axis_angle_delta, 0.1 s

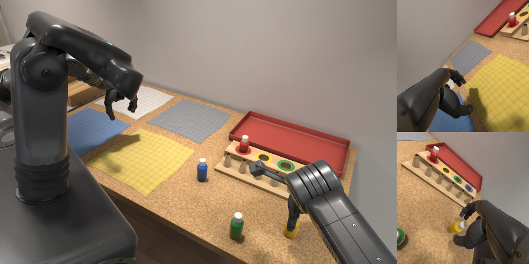R 508 -189 867, 0 0 -100, 96 29 0, 49, tips 15 15 125, 24 79 125, 6 79 125, -10 40 66, -21 39 60. L 370 368 939, 0 0 -100, -99 -16 0, 56, tips 15 -12 124, 24 -82 125, 7 -83 125, -10 -40 66, -22 -40 59. Base. Camera 56 -351 1380, 55 62 -56, 76 -65 3

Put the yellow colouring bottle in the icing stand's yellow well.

right position: 0.0 0.1 -1.1; rotation: 0.12 -0.08 0.99 0.2; gripper: 5.0; thumb: 0.0 0.0 0.0; index: 0.0 0.0 0.0; middle: 0.0 0.0 0.0; ring: 0.0 0.0 0.0; little: 0.0 0.0 0.0
left position: -1.5 1.6 0.0; rotation: 0.20 0.43 0.88 1.1; gripper: 5.6; thumb: 0.0 0.0 0.0; index: 0.0 0.0 0.0; middle: 0.0 0.0 0.0; ring: 0.0 0.0 0.0; little: 0.0 0.0 -0.1
